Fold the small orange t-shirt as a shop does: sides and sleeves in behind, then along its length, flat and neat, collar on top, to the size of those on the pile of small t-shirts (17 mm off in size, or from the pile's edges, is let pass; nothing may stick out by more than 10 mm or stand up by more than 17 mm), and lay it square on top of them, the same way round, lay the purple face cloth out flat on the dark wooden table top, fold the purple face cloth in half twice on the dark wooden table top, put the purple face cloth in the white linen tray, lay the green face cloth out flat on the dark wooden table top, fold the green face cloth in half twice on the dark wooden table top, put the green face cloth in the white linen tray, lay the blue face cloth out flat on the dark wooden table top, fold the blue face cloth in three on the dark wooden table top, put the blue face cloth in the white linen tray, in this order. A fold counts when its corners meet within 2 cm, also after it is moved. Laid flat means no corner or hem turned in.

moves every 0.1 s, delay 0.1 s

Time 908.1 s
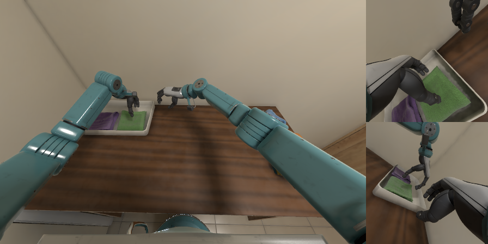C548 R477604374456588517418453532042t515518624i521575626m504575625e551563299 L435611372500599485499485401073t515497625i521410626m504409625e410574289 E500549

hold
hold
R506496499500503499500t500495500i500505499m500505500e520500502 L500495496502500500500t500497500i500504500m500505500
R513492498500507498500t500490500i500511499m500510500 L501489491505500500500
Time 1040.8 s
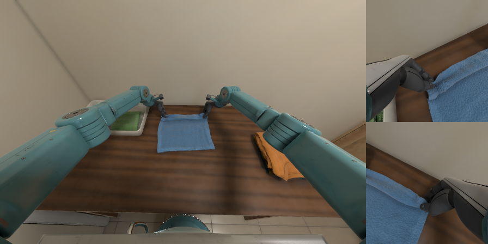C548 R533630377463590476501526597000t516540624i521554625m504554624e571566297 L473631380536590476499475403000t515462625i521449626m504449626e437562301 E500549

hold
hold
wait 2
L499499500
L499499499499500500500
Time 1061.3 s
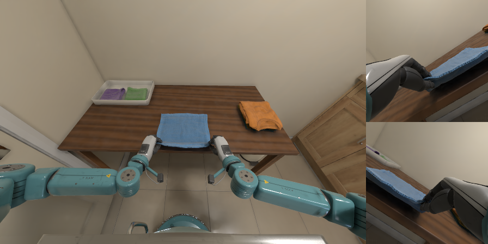C548 R533622325480584551501448585000t514538625i520550626m505552626e611586255 L472622327521583551500552415000t516461625i523447626m505448627e391577272 E500549

R500491514484500500500 L500492514483500500500
R500493515483500500500 L500493515483500500500
R500494515483500500500 L500493516483500500500
R500495516483500500500 L500494516484500500500e503479517
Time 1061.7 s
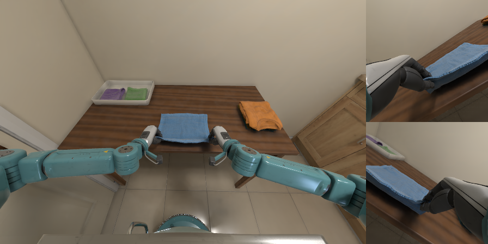C548 R533619330480592533501466594000t514538625i520550626m505552626e611582262 L472619331521592533499534406000t516461626i523447626m505448627e391571277 E500549

R500496516483500500500 L500496516484500500500
R500497517483500500500 L500498516483500500500
R500499517484500500500e491486523 L499499517483500500500
R500501517484500500500 L499501518484500500500
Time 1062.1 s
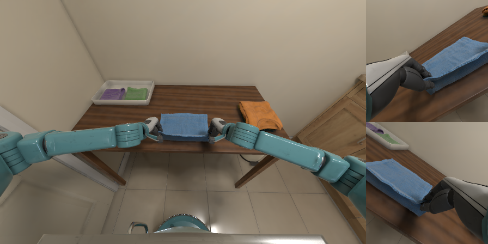C548 R533618336479598507501492600000t514538625i520550626m505551626e607575274 L472618338521598507499508400000t515462626i523447626m505448627e394562285 E500549

R500503518484500500500 L500503518484500500500
R500504519484500500500 L500504518483500500500
R500505519484500500500 L500505518483500500500
R500506518484500500500 L500506518484500500500
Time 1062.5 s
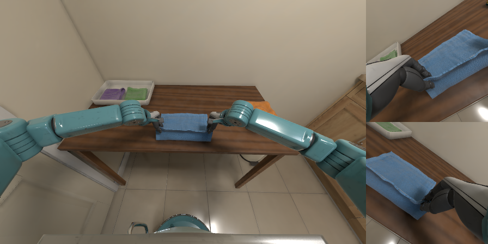C548 R533619343479597485501516599000t514538625i520550626m505551626e600571282 L472619345520597484499484401000t515461625i523447626m505448627e400559291 E500549

R500507517484500500500 L500507517484500500500
R500509516484500500500 L499509517484500500500
R500512516484500500500 L500511516484499500500
R500513515485501500500 L500513515485499500500
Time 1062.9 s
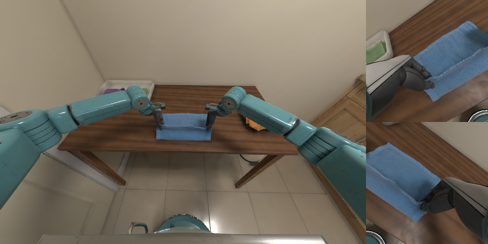C548 R533622349479590462500539592000t514538625i520550626m505551626e590569290 L472622351520590462499461408000t515461625i523447626m505448627e412558297 E500549

R500512512488501500500 L500513512488500500500
R501509508491500500500 L499510508492500500500
R501505504 L499505503496500500500
R500502501499500499500
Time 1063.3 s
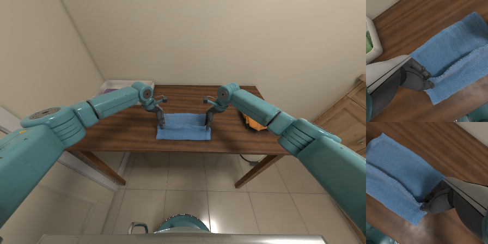C548 R533626353478583448500553585000t514538625i520550626m505551625e580568294 L472626355520583448499447415000t515461625i523447626m505448627e422560300 E500549

hold
hold
hold
hold
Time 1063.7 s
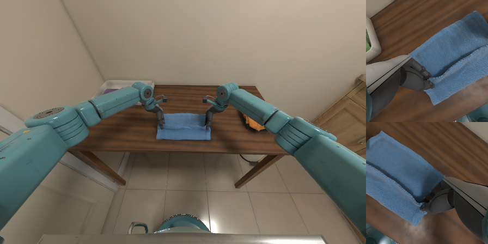C548 R533626353479583448501553585000t514538625i520550626m505551625e580568294 L472626355520583448499447415000t515461625i523447626m505448627e422560300 E500549

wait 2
R500501501 L500502501499500500500
R500503503499500500500 L500503502498500500500
R500505505498500500500 L500505504498500500500
R500506507497500500500 L499506505497500500500
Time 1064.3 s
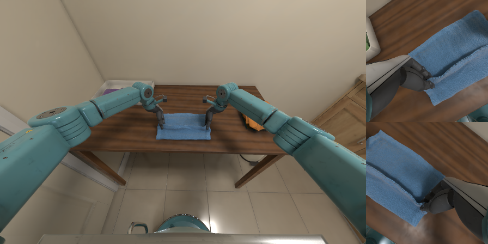C548 R533627354479582447501555584000t514538625i520550626m505551625e578567295 L472627356520582446499445416000t515461625i523447626m505448627e424560300 E500549

R500506507497500500500 L499507505497500500500
R499506507497500500500 L500507505497500500500
R499505505 L500506504
R500504504499500500500 L500504503499500501500
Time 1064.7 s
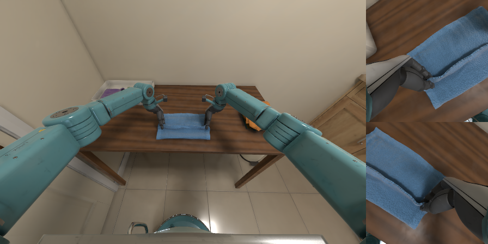C548 R533630357479580443500558582000t514538625i520550626m505551625e572566297 L472630357521580443499442419000t515461625i523447626m505448627e430561301 E500549

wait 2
R500500500 L500500500500500500500
hold
L500500500
Rt503522491i499486494m500494496 Lt502478491i497514494m500509495
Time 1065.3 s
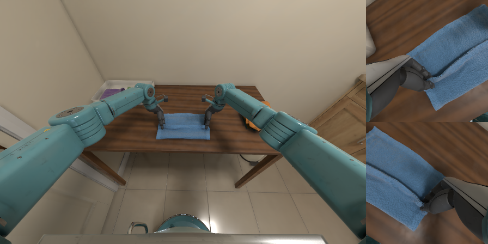C548 R533630357479579443500558581000t514538625i520550626m505551625e569565298 L472630358520579443500441419000t515461625i523447626m505448627e433561301 E500549

R500499499499501499500t502512495i500495497m500499498 L499499499499500499500t501487495i498507497m499503497
R500498498t502503498i501505500m499503499 L499499498t500497498i498500499m499498498
R500498497499500500500t502493499i501511500m500510500 L500498497t500506499i499490500m500491499
R500498497500500500500t501498500i500505500m500505501 L500498496t500501499i499497499m500497499
R500498497501500500500t501492500i500508500m500508501 L500497497501500500500t501507500i499493499m500493500
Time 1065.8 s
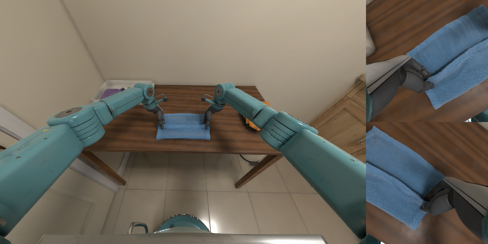C548 R533630356479579443501559581003t515538624i521556626m504555625e570565298 L472630357521579442499441419004t515462624i521444626m504444625e432561301 E500549

R500498498503500500500t500496500i500504500m500504500 L499498498503500500500t500504500i500498499m500497500
R500498500505500500500t500491500i500509500m500508500 L500498501506500500500t500509500i500492500m500492500e485496498
R500498503507500500500t500497500i500503500m500503500 L500499503508500500500t500504500i500496500m500497500
R500499506509500500500t500493500i500507500m500507500 L500498506509500500500t500508500i500492500m500492500
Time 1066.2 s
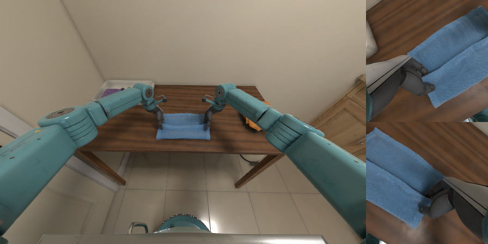C548 R533629356479582447502555584021t515529624i521565626m504565625e575567296 L472629357521582447499446416020t515470624i521436625m504436625e425560300 E500549

R500500508510500500500t500494500i500505500 L500499507509500500500t500506500i500494500
R500500509510500500500 L500500509509500500500
R500498508510500501500m500502500 L500499509510500500500
R500497508511500501500 L500497508511500500500
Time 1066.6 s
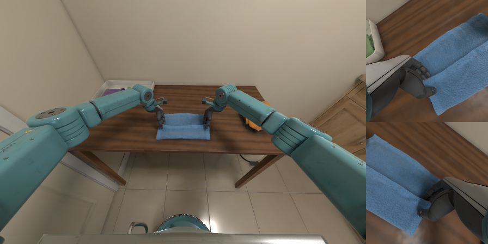C548 R533629360479589459502542591032t515523624i521570626m504570625e580569294 L472629360520588458499457410032t515477624i521429625m504430625e421560299 E500549

R500492507512500500500e516500496 L500492506512500500500
R500486505513500500500e519498495 L500486505514500500500
R500478501514500500500 L500478502515500500500
R500471497515500500500 L500471497514500499500
